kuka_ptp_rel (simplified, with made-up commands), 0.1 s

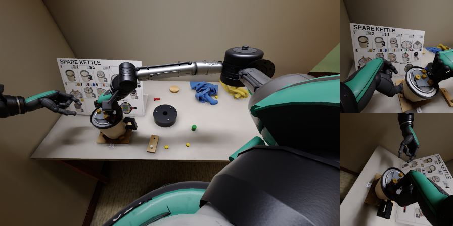R joints 81 42 -88 110 62 -53 29, 472 -18 166, 0 0 -100, 70 71 0, 2, tips 15 32 124, 16 55 126, 7 45 63, -10 42 56, -22 41 51. L joints 59 38 -54 67 110 -60 -6, 575 109 182, -34 -62 -70, -87 49 -1, 22, tips 15 -21 124, 15 -72 125, 6 -43 74, -10 -40 66, -21 -39 60. Torso joints 315. Base. Head -32 48. Camera 91 -42 566, 52 -35 -78, -53 -85 3

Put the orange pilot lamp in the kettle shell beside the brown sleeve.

R: PTP_REL {A1 -0.05, A2 -0.21, A3 -0.02, A4 -0.23, A5 -0.05, A6 0.03, A7 0.00}
R: GRIP(0.2)
L: PTP_REL {A1 0.02, A2 -0.05, A3 0.00, A4 -0.10, A5 0.01, A6 -0.03, A7 -0.05}
L: GRIP(21.7)
